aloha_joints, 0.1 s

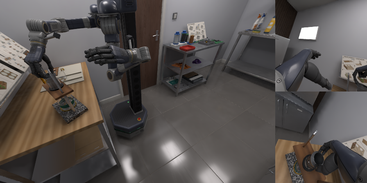R joints -19 91 -86 53 79 -57 15, 490 273 1129, 2 2 -100, 50 86 3, 41, tips 16 17 124, 24 74 126, 6 72 124, -10 43 56, -22 42 51. L joints 60 16 52 113 96 -101 -9, 240 477 1221, 92 -28 -26, -38 -63 -68, 96, tips 15 12 123, 21 -106 124, 4 -106 125, -13 -107 122, -28 -104 102. Torso joints 684. Base. Camera 272 955 1385, -32 -71 -62, -89 45 -5
[1.054, 0.277, 0.913, 1.976, 1.680, -1.757, -0.160, 1.00, 0.015, 0.012, 0.123, 0.021, -0.106, 0.124, 0.004, -0.106, 0.125, -0.013, -0.107, 0.122, -0.028, -0.104, 0.102, -0.337, 1.597, -1.493, 0.930, 1.374, -0.995, 0.265, 0.42, 0.016, 0.017, 0.124, 0.024, 0.074, 0.126, 0.006, 0.072, 0.124, -0.010, 0.043, 0.056, -0.022, 0.042, 0.051, 0.684, 0.000, 0.000, 0.000]

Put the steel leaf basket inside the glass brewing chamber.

[1.059, 0.271, 0.906, 1.974, 1.684, -1.753, -0.166, 1.00, 0.015, 0.012, 0.123, 0.021, -0.106, 0.124, 0.004, -0.106, 0.125, -0.013, -0.107, 0.122, -0.028, -0.104, 0.102, -0.333, 1.577, -1.537, 0.933, 1.380, -0.948, 0.275, 0.27, 0.016, 0.031, 0.122, 0.023, 0.064, 0.124, 0.006, 0.067, 0.123, -0.010, 0.042, 0.056, -0.021, 0.041, 0.052, 0.685, 0.000, 0.000, 0.000]
